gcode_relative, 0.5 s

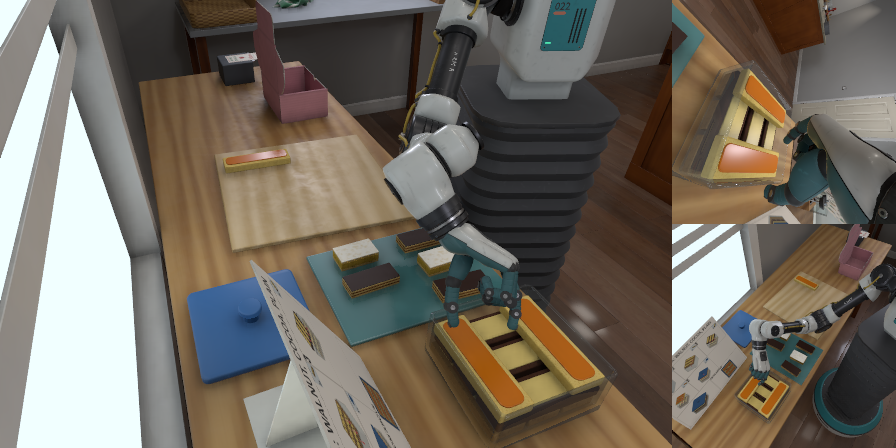R 623 -259 132, 57 -3 -82, 5 100 0, 44, tips 15 6 125, 15 87 126, 7 44 74, -10 40 66, -21 40 59. Base. Camera 1083 -461 647, -80 -1 -60, 0 100 -1

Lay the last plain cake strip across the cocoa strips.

G91 G1 X-0.3 Y0.0 Z0.2 A0.0 B0.0 C0.0 S44.3
M100 (base) 0.0 0.0 -10.3
